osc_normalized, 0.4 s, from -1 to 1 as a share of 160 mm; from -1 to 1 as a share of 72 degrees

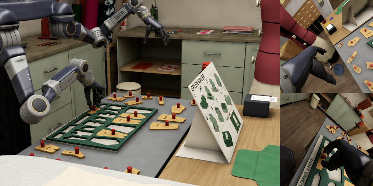R 281 117 48, 2 0 -100, 9 100 0, 29, tips 15 25 124, 24 69 125, 6 69 125, -10 41 65, -21 39 59. L 458 502 289, 0 0 -100, -100 0 0, 96, tips 15 12 123, 23 -106 124, 6 -106 125, -10 -40 66, -21 -39 60. Base. Camera 1099 -1389 612, -35 89 -29, 93 36 -1

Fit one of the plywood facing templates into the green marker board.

[0.132, -0.357, 0.139, 0.000, 0.000, -0.019, 0.38, 0.000, 0.000, 0.000, 0.000, 0.000, 0.000, 0.000, 0.000, 0.000, 0.000, 0.000, 0.000, -0.002, 0.000, 0.008, 0.001, 0.002, -0.001, 0.000, 0.000, 0.000, -1.00, 0.000, 0.000, 0.000, 0.000, 0.000, 0.000, 0.000, 0.000, 0.000, 0.000, 0.000, 0.000, 0.000, 0.000, 0.000, 0.000, 0.000, 0.000]
